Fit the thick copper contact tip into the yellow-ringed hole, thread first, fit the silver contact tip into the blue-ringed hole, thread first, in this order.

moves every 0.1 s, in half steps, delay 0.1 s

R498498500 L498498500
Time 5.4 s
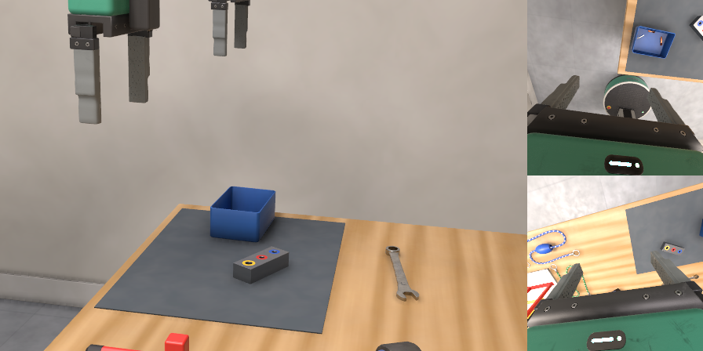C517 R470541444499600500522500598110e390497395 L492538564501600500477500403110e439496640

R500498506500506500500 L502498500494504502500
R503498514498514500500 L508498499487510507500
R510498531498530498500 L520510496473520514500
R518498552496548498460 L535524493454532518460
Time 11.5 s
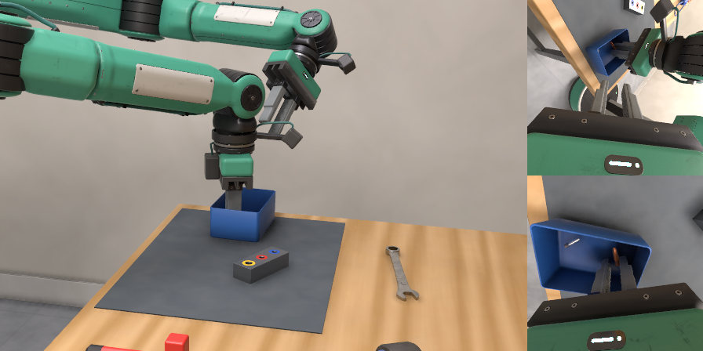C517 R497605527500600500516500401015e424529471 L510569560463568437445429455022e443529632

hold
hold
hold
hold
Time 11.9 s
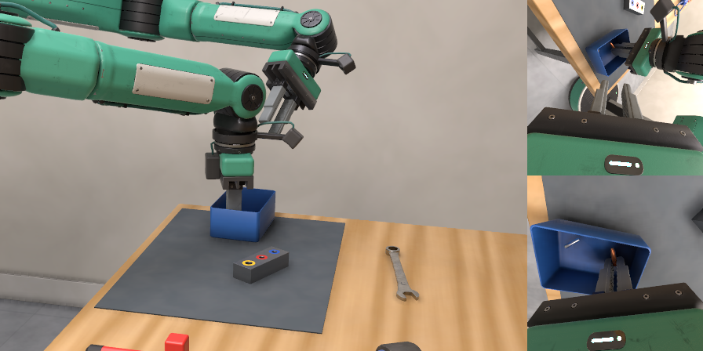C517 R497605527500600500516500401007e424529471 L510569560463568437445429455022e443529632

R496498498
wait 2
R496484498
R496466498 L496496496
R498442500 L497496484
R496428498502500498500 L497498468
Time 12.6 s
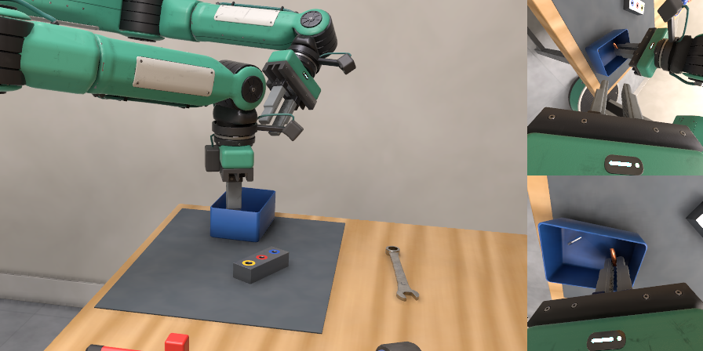C517 R497598527500600500516500401007e425525469 L510569559463568437445429455022e444529631

R497420490507494493500 L497498442
R500426478511486485500 L495498415
R505446460520476472500 L496498397e523500432
R506468446527468458500 L495500389e524498424
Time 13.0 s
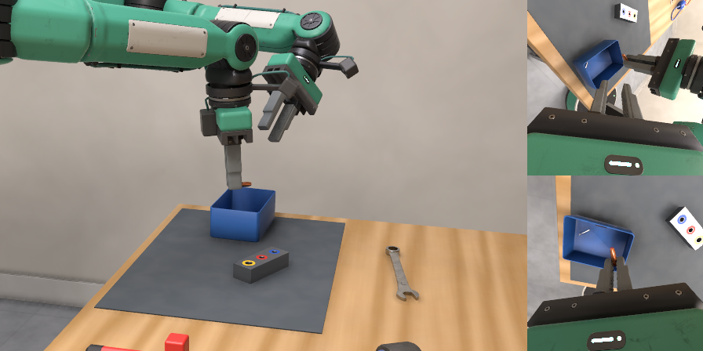C517 R498584522512599509527505404007e424517453 L509569543463568437445429456022e447529622

R507482438530462446500 L495500385e523498418
R505492438529460442500 L493502389
R504496444523464444500 L492504401
R504498454518472449500 L491510417
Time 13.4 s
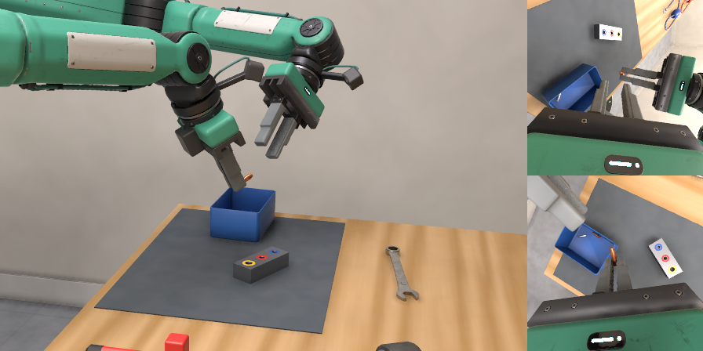C517 R500582510544583535555506416007e413522422 L508570519463568437445429455022e451530606

R503498468513482463500 L489512437
R502498480508490479500 L487512457
R501498492503494488500 L492510477
R498500498500498496500 L493508489
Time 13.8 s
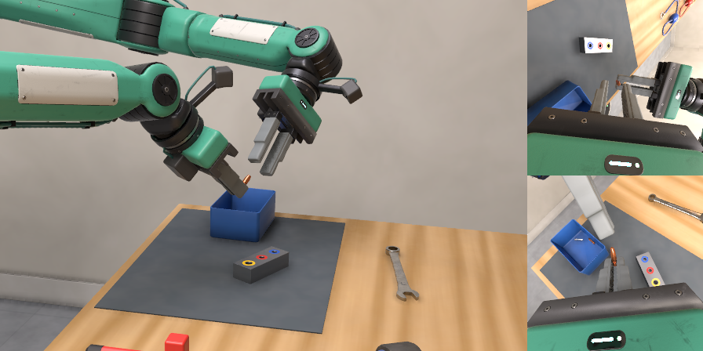C517 R500582505555571545563500423007e406527413 L507573508463568437445429455022e451531598

hold
hold
hold
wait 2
R500500504 L498498504
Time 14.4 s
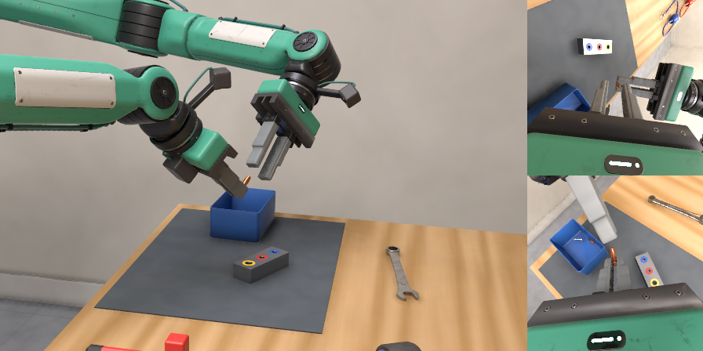C517 R500582504555571545563500422007e406528413 L507574508464568437445429455022e451532598

R500500506 L498498506
R498498504
hold
hold
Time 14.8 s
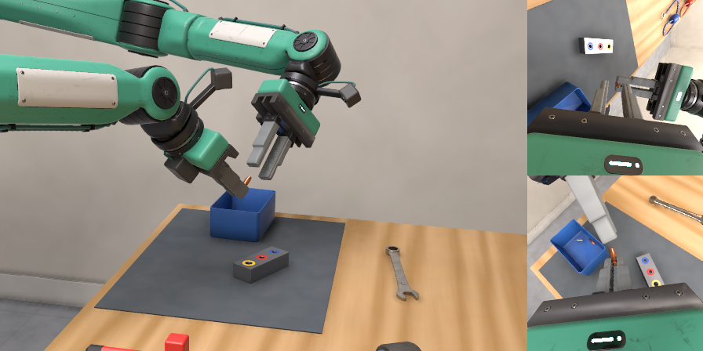C517 R501582505555571545563500423007e407528413 L507574509464568437445429455022e451532599

L494498496
L491500491
L487504487
L483508487500500500493
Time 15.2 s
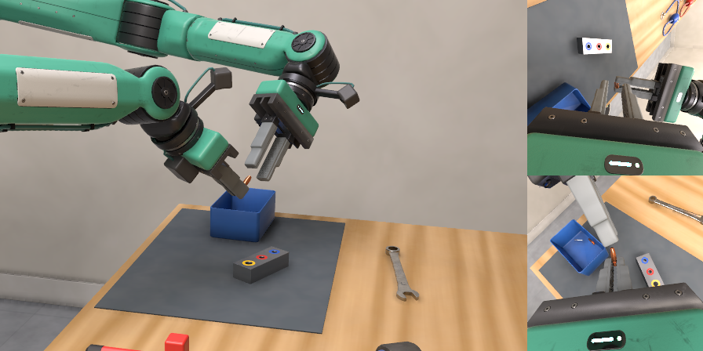C517 R501582505555571545563500423007e407528413 L505574507464568437445429455022e451533599

L483510487
L487510491e501500492
L491506493e501498490
L494502498
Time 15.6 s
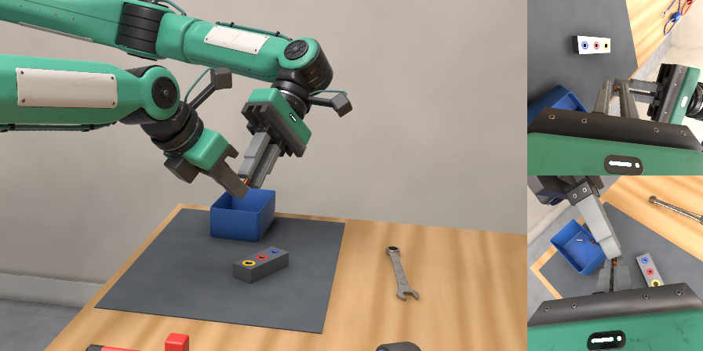C517 R501582505555571545563500423007e407528413 L503577505464568437445429455015e451533599

hold
hold
L496498500500500500485
hold
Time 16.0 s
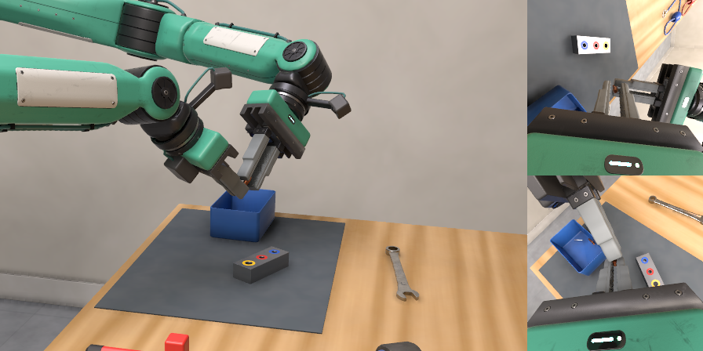C517 R501582505555571545563500423007e407528413 L503577505463568437445429455008e450533599

hold
L498498502
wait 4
L498498500
hold
hold
R496498502500500500515 L496498500
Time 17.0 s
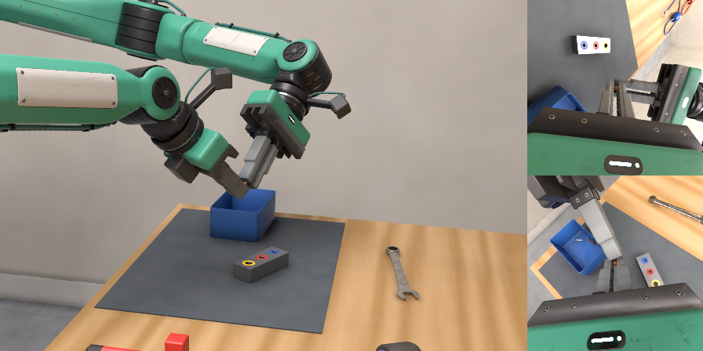C517 R501582505555571545563500422007e407528413 L503577505463568437445429455007e450533599

hold
R498498500
L498498500
R494496498 L500496502
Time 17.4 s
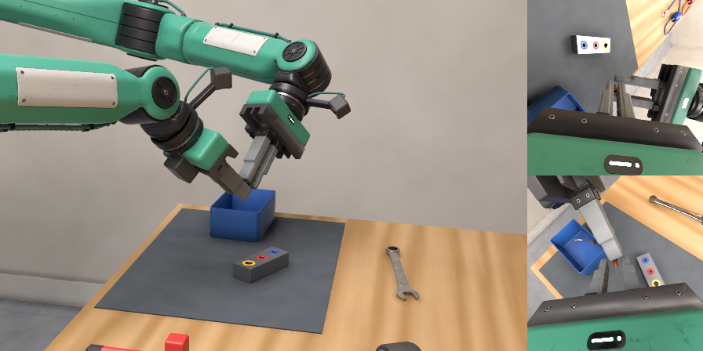C517 R501582505555571545563500422022e407528413 L503577504463568437445429455007e450533599

R489492493 L500492502
R481486486 L502490504
R473482482502502500500 L502490504
R468478473508510505500 L502492498504500494500
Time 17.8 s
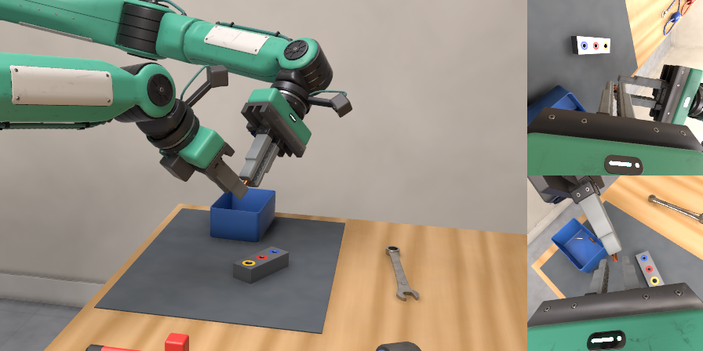C517 R498580503555571545563500422022e404527410 L503576505463568437445429455007e451533599

R466476469517520513500 L499496488509500489500
R463476461528534522500 L498498472518500477500
R457476454538546531500 L500498454529500464500
R454476448545556538500e453508454 L501500442536500457500
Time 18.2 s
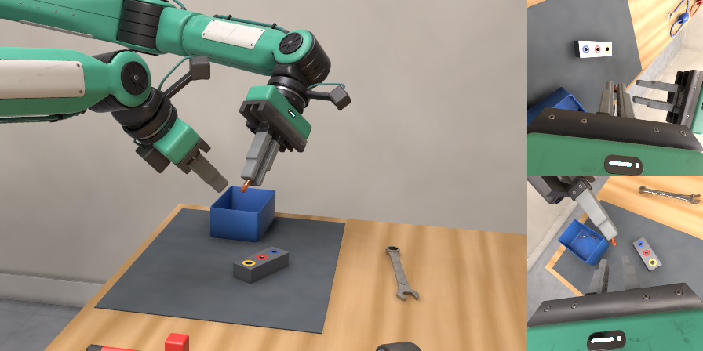C517 R491576496555570545545520413022e396528401 L504576501472578444437441449007e452527596

R450480444549560540500 L501510436540500453500
R450486444549562540500 L503524440538500453500e502454420
R452490446549562542500 L500542446536500457500e494470419
R454494450545558540500 L501554460527500466500e492492427
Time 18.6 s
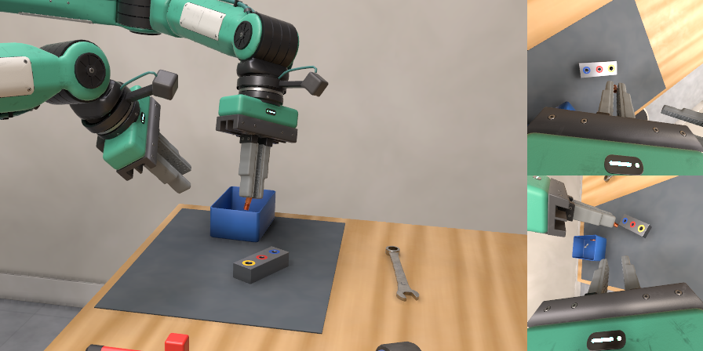C517 R480572483555570546493558419022e383530390 L505580488502595468424481438007e452518581

R459498457539550535500 L500554474518500477500
R468500467534540529500 L501542488511500487500
R476498478524530520500 L498526498
R483498487515520513500 L498514504
